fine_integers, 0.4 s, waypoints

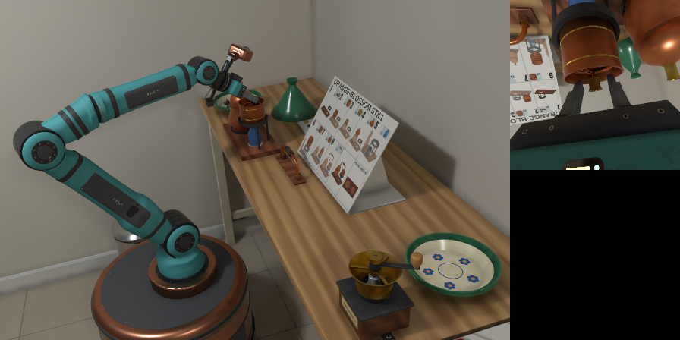R 397 162 204, 69 32 -65, -43 90 -2, 41. Camera 236 -1487 872, 8 86 -50, 99 -14 -9
39723,16215,20432,-5109,22250,2134,4111

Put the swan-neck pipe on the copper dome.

38508,15694,21464,-5112,22245,2135,4250
